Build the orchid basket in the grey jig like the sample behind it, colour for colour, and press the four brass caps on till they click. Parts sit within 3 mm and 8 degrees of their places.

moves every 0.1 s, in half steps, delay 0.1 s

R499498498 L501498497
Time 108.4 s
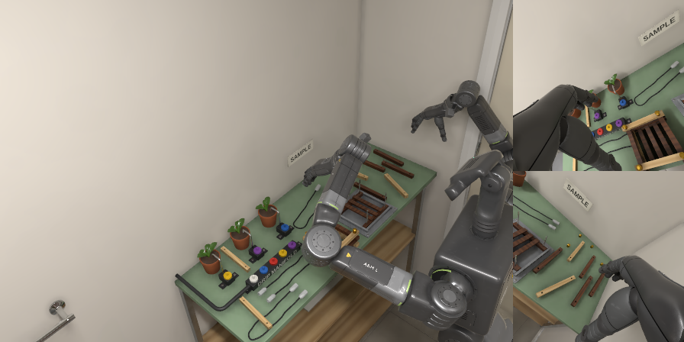C539 R631779624500600500421500561096t515488623i521606624m504606625r487607622l472604602e695789589 L528766548500600500580500439096t515512623i521394624m504394625r487393622l472396602e515745465

hold
Li501500500r500511501l500502501
R500496496 L498498497i502500500m501500500r500542494l502524507
Li502500500m502500500r502563467l506554496
Lr503551448l507561468
Ll505539455
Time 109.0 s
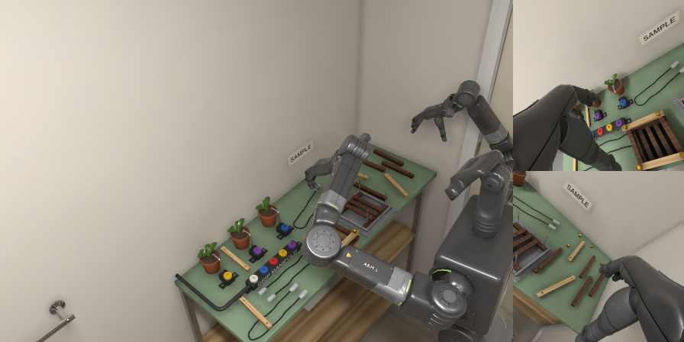C539 R631779624500600500421500561096t515488623i521606624m504606625r487607622l472604602e695789589 L528766547500600500580500439096t515512623i523395624m505394625r488450603l476438606e515745465

Ll501511465
Ll500500486
Lr500499495l501500495
Ll501499496
Ri501500500r500489501l500498501 Lr500500498l501500498
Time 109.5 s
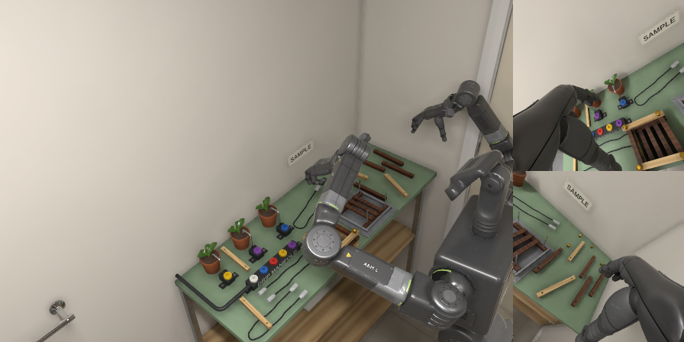C539 R631779624500600500421500561096t515488623i521606624m504606625r487607622l472604602e695789589 L528766547500600500580500439096t515512623i523394624m506394625r490460568l479462562e515745465

Ri502500500m501500500r500458494l502476507 Lr500500499l500499499
Ri502500500m502500500r502437467l506446496
Rm502500500r503449447l507439468
Rr502477457l505461455
Rl501489465
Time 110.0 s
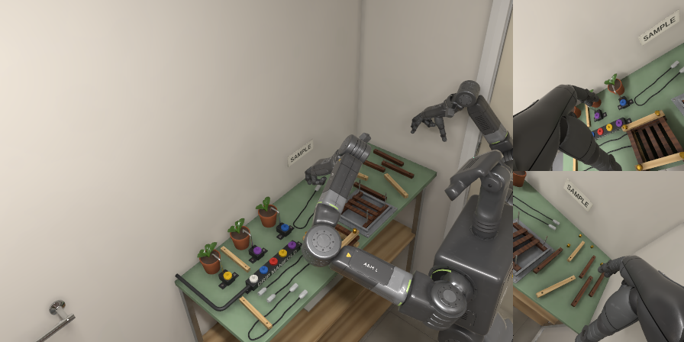C539 R631779624500600500421500561096t515488623i523606624m506606625r490539574l479538577e695789589 L528766547500600500580500439096t515512623i523394624m506394625r490460566l479461560e515745465

Rr500500496l500500486
Rr500500498l501500497
Rr500500498l501500498 B505502497
Rr500500498 B516507489
Rr500500498 B531513478
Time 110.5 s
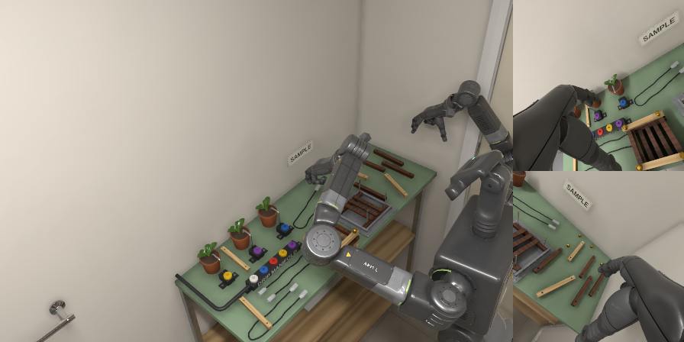C539 R631778624500600500421500561096t515488623i523606624m506606625r490539569l479538562e695789589 L528765548500600500579500439096t515512623i523394624m506394625r490460566l479461560e515745465

Rr500500498l500500498 B543518471
B548520469
B545519470
Rr500501499l500501499 B536515475
B520509485
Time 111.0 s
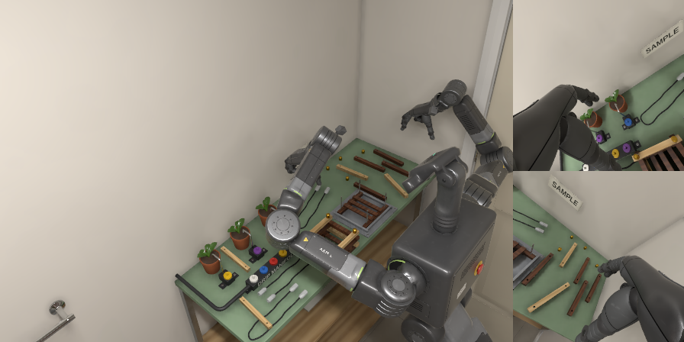C539 R621779630501600500428501569096t515488623i523606624m506606625r490539567l479538560e684789587 L510767565501600500572499431096t515512623i523394624m506394625r490460566l479461560e492745482

hold
hold
hold
hold
hold
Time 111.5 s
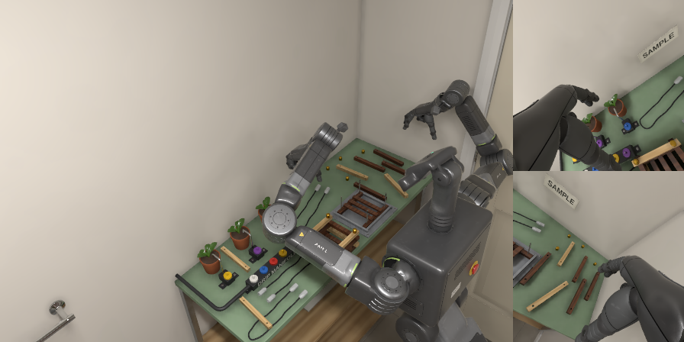C539 R624778629499600500429500570096t515488623i523606624m506606625r490540566l479539559e682789587 L512765567499600500571500430096t515512623i523394624m506394625r490460566l479461560e488745487

hold
hold
hold
hold
R497514495500490500500t500505501i500492501m500495500e503512494
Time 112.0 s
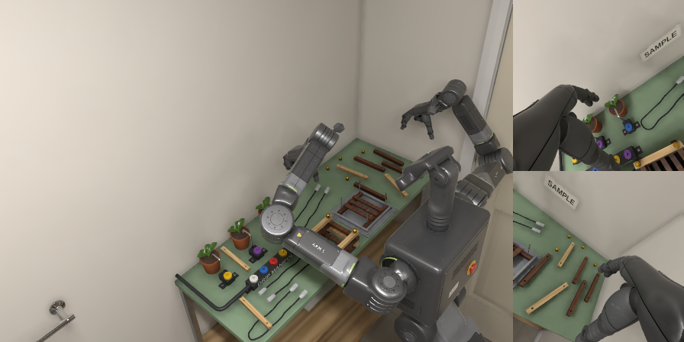C539 R622779630500600500429500570096t515488623i523606624m506606625r490540566l479539559e681789587 L510766567500600500571500430096t515512623i523394624m506394625r490460566l479461560e487745487

R490532494500478500500t500510501i500486501m500489500e505524488
R485550494500468500500t500512501i501486501m500488500e499538487 L496500498
R485558494500464500500t500513500i501489500m500488500e493548488
R484564493500460500500t500512500i500489500m500488500e490550487
R483566494500458500500t500513500i500489500m500488500
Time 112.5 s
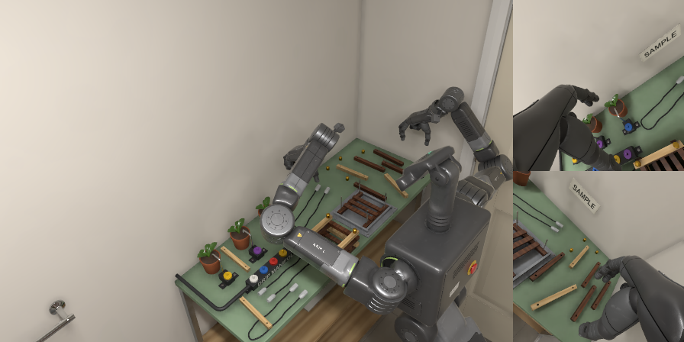C539 R620789629500600500415500553071t515503624i524588626m506591625r490540566l479539559e681795585 L510766567500600500571500430096t515512623i523394624m506394625r490460566l479461560e487745487

R483566494500460500500t500513500i500489500m500488500
R484566493500460500500t500512500i500488500m500488500
R484564493501460502500t500510500i500493500m500488500
R484564493501460502500t500508500i500494500m500495500
R483566494500460500500t500502500m500495500
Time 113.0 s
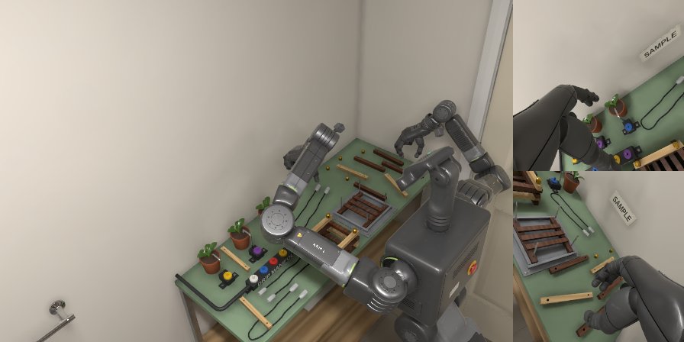C539 R616808628500600500401500517034t515522624i524571626m506572625r490540566l479539559e678807581 L510766567500600500571500430096t515512623i523394624m506394625r490460566l479461560e487745487

R483564494502458499500t500503500
R484564493502458499500t500504499i500496499m500496499r500500499
R484564493500460500500t500501500i500499500m500499500r500500499
R484564493500460500500t500501500r500501500
R485562494501462502500r500500501
